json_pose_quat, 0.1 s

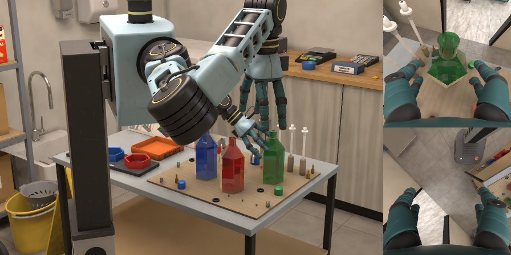R 242 -340 484, 0 0 -100, 0 100 0, 112, tips 19 -66 131, 19 66 131, -19 66 131, -19 -66 131. L 532 310 136, 62 -44 -64, -58 -82 1, 98, tips 19 57 131, 19 -57 131, -19 -57 131, -19 57 131. Base. Camera -178 -1353 839, 24 91 -33, 97 -26 -1
{"right": {"position": [0.242, -0.340, 0.484], "rotation": [0.001, 0.000, -1.000, 0.000], "gripper": 0.112, "thumb": [0.019, -0.066, 0.131], "index": [0.019, 0.066, 0.131], "middle": [-0.019, 0.066, 0.131], "ring": [-0.019, -0.066, 0.131]}, "left": {"position": [0.532, 0.310, 0.136], "rotation": [0.130, 0.865, -0.272, 0.402], "gripper": 0.098, "thumb": [0.019, 0.057, 0.131], "index": [0.019, -0.057, 0.131], "middle": [-0.019, -0.057, 0.131], "ring": [-0.019, 0.057, 0.131]}, "base": [0.000, 0.000, 0.000]}

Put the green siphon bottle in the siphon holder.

{"left": {"position": [0.543, 0.302, 0.121], "rotation": [0.128, 0.865, -0.271, 0.402]}}
